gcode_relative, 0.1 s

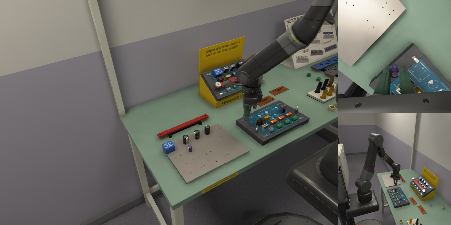R 420 92 80, -1 1 -100, 76 -65 -1, 14. Base. Camera -99 684 693, 72 -33 -61, -48 -88 -8

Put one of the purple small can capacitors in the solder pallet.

G91 G1 X-1.8 Y-23.1 Z-0.7 A0.2 B-0.4 C5.2 S0.0
